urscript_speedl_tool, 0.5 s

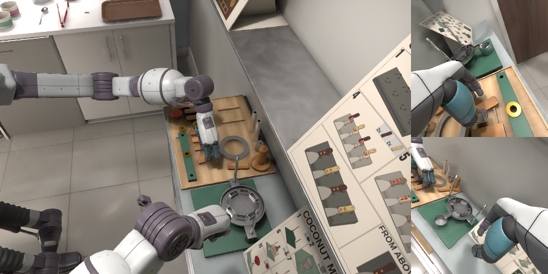R 18 783 335, 0 100 0, 84 0 54, 13, tips 21 34 153, 23 81 154, 9 54 93. L 18 965 755, 0 100 0, -40 0 91, 34, tips 22 -31 153, 30 -85 155, 6 -85 154. Base. Camera 1027, 1 76 65, 100 -2 0

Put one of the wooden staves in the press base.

speedl(in_tool([0.000, 0.000, 0.000, 0.00, 0.00, 0.00]), a=5) # right
rq_move(226) # right
set_thumb([0.000, 0.000, 0.000]) # right
set_index([0.000, 0.000, 0.000]) # right
set_middle([0.000, 0.000, 0.000]) # right
speedl(in_tool([-0.004, -0.001, 0.058, 0.02, 0.00, 0.00]), a=5) # left
rq_move(181) # left
set_thumb([0.000, 0.000, 0.000]) # left
set_index([0.000, 0.000, 0.000]) # left
set_middle([0.000, 0.000, 0.000]) # left
set_base([0.000, 0.000, 0.000])
